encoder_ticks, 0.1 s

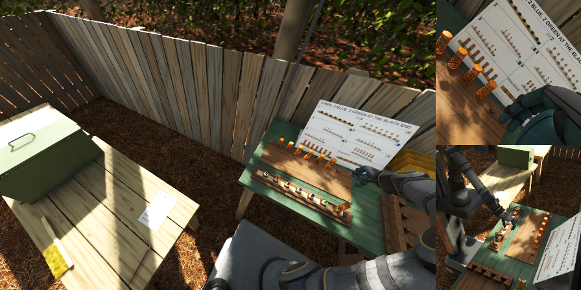R joints 40 20 18 107 28 21 -49, 524 -149 174, 3 0 -100, 100 0 3, 32, tips 12 17 104, 20 62 105, 5 62 105. Torso joints 578. Base. Camera 5 198 725, 54 33 -77, 52 -86 0
2505,2274,2249,3267,2371,2284,1491,32,12,17,104,20,62,105,5,62,105,578,0,0,2048

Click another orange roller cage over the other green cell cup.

2351,2393,2157,3082,2267,2313,1651,32,12,17,104,20,62,105,5,62,106,578,0,0,2048
